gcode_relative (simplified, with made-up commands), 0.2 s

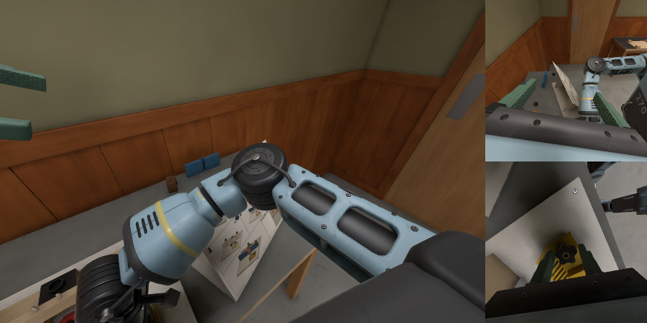R 289 133 59, -1 0 -100, -100 1 1, 47. L 400 140 527, 25 -88 -40, -96 -17 -21, 110. Base. Camera 105 -30 592, 77 -28 -57, -34 -94 0

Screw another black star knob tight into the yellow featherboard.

T1 G91 G1 X0.0 Y0.0 Z0.0 A0.0 B0.0 C-7.4 S34.6
